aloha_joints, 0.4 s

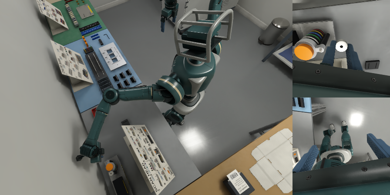R joints 153 35 -111 102 -38 99 -118, 324 -139 1352, 0 0 -100, 0 -100 0, 110. L joints 97 43 98 72 81 79 117, 163 733 1025, 0 0 -100, 78 -63 0, 24. Torso joints 488. Base. Camera -145 578 2004, 32 -31 -90, -75 -66 -5
[1.701, 0.745, 1.718, 1.263, 1.410, 1.375, 2.045, 0.22, 2.676, 0.614, -1.929, 1.786, -0.655, 1.732, -2.060, 1.00, 0.488, 0.000, 0.000, 0.000]

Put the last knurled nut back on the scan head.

[1.749, 0.824, 1.569, 1.276, 1.417, 1.480, 2.737, 0.17, 2.675, 0.614, -1.929, 1.785, -0.655, 1.732, -2.061, 1.00, 0.488, 0.000, 0.000, 0.000]
